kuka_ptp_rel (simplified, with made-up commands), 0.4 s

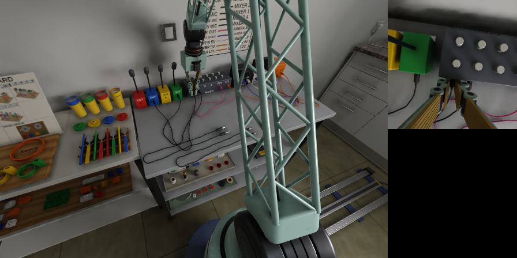R joints 9 36 100 0 40 -8, 818 -121 59, 6 -1 -100, -2 -100 1, 12. Torso joints 29. Base. Head -22 47. Camera 54 180 607, 63 -25 -74, -37 -93 0

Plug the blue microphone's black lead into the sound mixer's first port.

GRIP(25.2)
